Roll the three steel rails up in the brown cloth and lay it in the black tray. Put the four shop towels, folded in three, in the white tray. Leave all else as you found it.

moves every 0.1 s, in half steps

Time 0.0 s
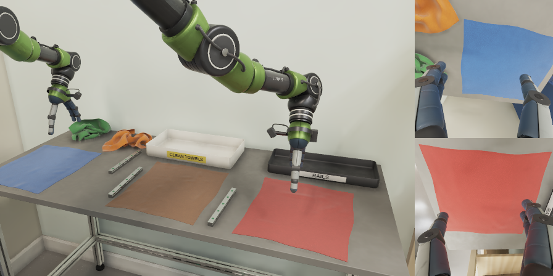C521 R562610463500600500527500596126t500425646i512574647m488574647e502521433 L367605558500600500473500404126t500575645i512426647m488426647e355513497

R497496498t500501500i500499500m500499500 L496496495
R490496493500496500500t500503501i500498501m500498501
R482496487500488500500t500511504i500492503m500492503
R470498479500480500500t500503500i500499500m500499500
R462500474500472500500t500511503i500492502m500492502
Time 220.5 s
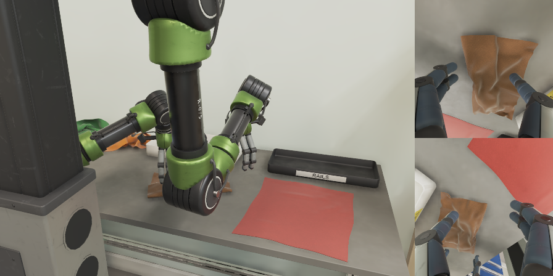C521 R526612494500600499544499410092t500445646i512554647m488554647e494589409 L470623494500600496499504600093t500556646i512446647m488446646e395588442

R502498504 L501500506 B497500500
R503498507 L503498507 B496500500
R503498509 L503498509 B495501500
R504500512 L505498511 B494501500
R504500515 L505500513 B493501500
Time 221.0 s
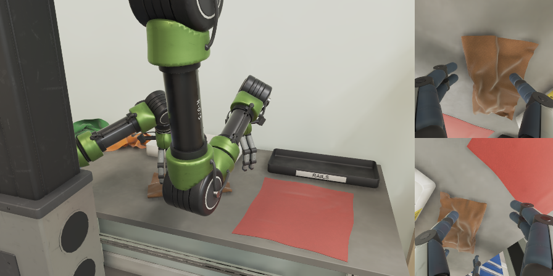C521 R526612494500600499544499410092t500445646i512554647m488554647e494589408 L470623494500600496499504600093t500556646i512446647m488446646e396588441

R506498516 L506500516 B492500500
R506498519 L508500520 B491500500
R508498520 L508498523 B490501500
R508498523 L510498524 B489501500
R509498526 L509498526 B489501500
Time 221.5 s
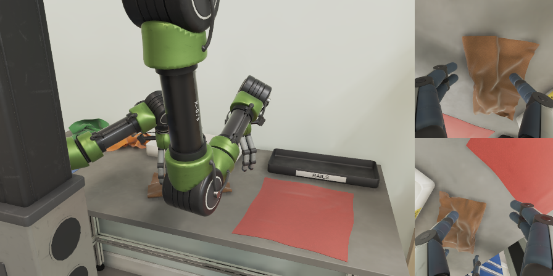C521 R526612493500600499544499410092t500445646i512554647m488554647e494588407 L470623494500600496499504600093t500556646i512446647m488446646e397588438

R511498527 L511500527 B488501500
R513498531 L511500530 B487501500
R513500531 L513498531 B486501500
R513498534 L513498531500500500500 B486501500
R513498534 L513498534 B485501500
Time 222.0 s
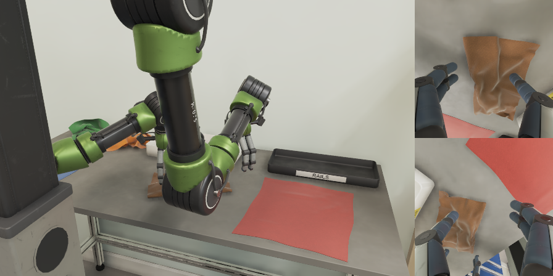C521 R525612493500600499544499410092t500445646i512554647m488554647e494587406 L470623493500600495499505600093t500556646i512446647m488446646e398587435

R514498536 L514500536 B485501500
R515498537 L514498539 B484501500
R517498539 L516498540 B484502500
R516498540 L517498539 B483502500
R516498540 L516498540 B483501500
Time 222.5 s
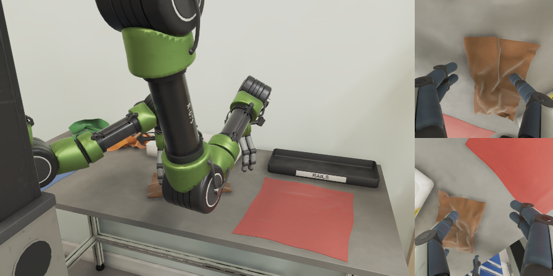C521 R525612493500600499544499410092t500445646i512554647m488554647e494585405 L470623493500600495499505600093t500556646i512446647m488446646e399585432

R516498540 L516498540 B482501500
R518498541 L518498541 B482501500
R518498541 L518498541 B482502500
R516498543 L516500543 B482501500
R516498543 L518498544 B482502500
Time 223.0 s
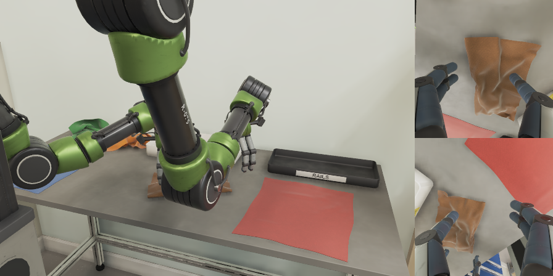C521 R525612492500600499544499410092t500445646i512554647m488554647e494582404 L470623493500600495499505600093t500556646i512446647m488446646e401583428

R516498543 L516500543 B482501500
R518498541 L518498541 B483502500
R516498540 L516498543 B483501500
R518498541 L516498543 B482501500
R515498542 L515498542 B482501500
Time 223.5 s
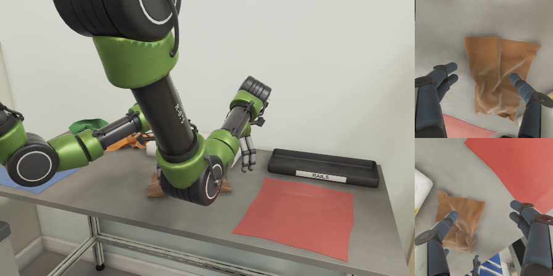C521 R525612492500600499544499410092t500445646i512554647m488554647e494579402 L470623493500600495499505600093t500556646i512446647m488446646e402580425

R516496540 L517498539 B483502500
R514496539 L517496539 B484502500
R514498539 L514498539 B484501500
R514498539 L514498539 B484501500
R517498536 L514498536 B485501500
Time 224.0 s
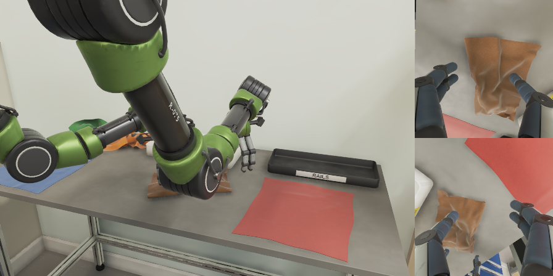C521 R525612492500600499544499410092t500445646i512554647m488554647e494574401 L470623493500600495499505600093t500556646i512446647m488446646e403576423

R515496535 L515498535 B486501500
R513498534 L512498532 B486501500
R512498532 L512498532 B487501500
R511498530 L511498530 B488501500
R511496527 L511498530 B488501500
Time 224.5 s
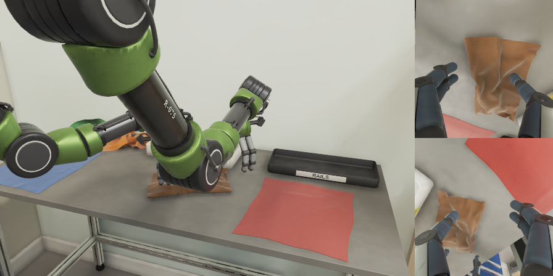C521 R525612492500600499544499410092t500445646i512554647m488554647e494570401 L470623493500600495499505600093t500556646i512446647m488446646e405572421

R511498527 L511500527 B489501500
R508496523 L508498523 B490501500
R507498522 L508498520 B491501500
R506498519 L506498519 B492501500
R506498516 L505498518 B493501500
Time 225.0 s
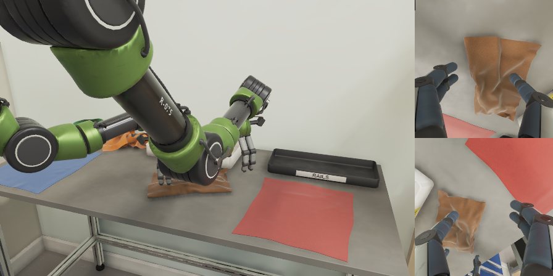C521 R525612492500600499544499410092t500445646i512554647m488554647e494566400 L470623493500600495499505600093t500556646i512446647m488446646e405568420

R504498515 L504498515 B494500500
R504498512 L503498514 B494500500
R503498509 L505496511 B495500500
R503498507 L502498508
R501496506 B498500500
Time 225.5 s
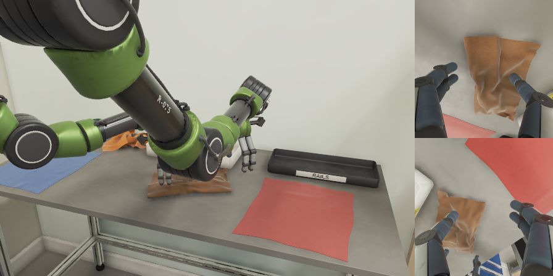C521 R525612492500600499544499410092t500445646i512554647m488554647e494564400 L470623493500600495499505600093t500556646i512446647m488446646e406566420

hold
L499498502
hold
L498498499
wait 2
R487502501500504500500
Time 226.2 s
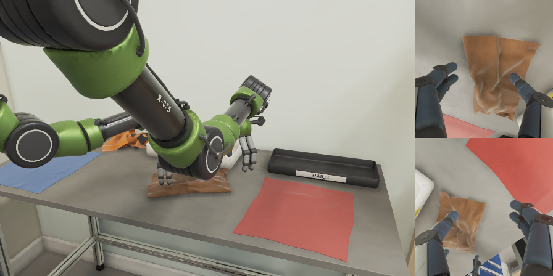C521 R526612493500600500544499410092t500445646i512554647m488554647e494563400 L470623494500600495499505600093t500556646i512446647m488446646e406566420

R479506502500508500500 L497498498
R468510504500512500500 L498498496
R463512504500516500500t500499500
R459514506501518498500t500503500i500497500m500498500 L498500496
R461516504501520498500t500500499i500501500m500500499 L498500496
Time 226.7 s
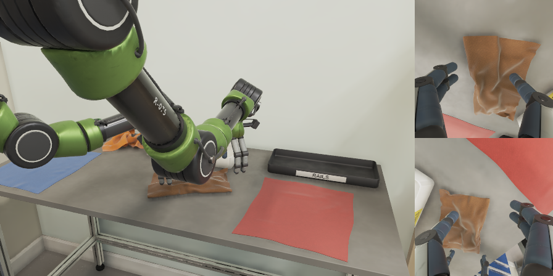C521 R520614494500600499536499407091t500446646i512553647m488554647e491566399 L470623493500600495499505600093t500556646i512446647m488446646e406566420

R459518506500520500500t500503500i500497500m500497500
R459520506500520500500t500499500i500500499m500500499 L498500496
R462522505502522501500t500499500i500501500m500501500 L498502496
R461524504502522501500i500502500 L498504496
R463524504501524498500 L498504496
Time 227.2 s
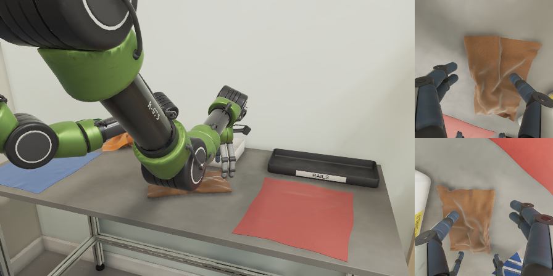C521 R513619495500600500522500402092t500445646i512554647m488554646e486568397 L470624493500600495499505600093t500556646i512446647m488446646e406566419

R466524503501524498500 L498504496i500501500m500501500
R467528502498522499500 L498506499t500499500
R470528501497520501500m500499500 L498510499
R472530502496518499500t500504500i500497500m500496500 L498514499
R474532502496518499500t500499500i500501500m500499500 L498516499i500501500m500501500
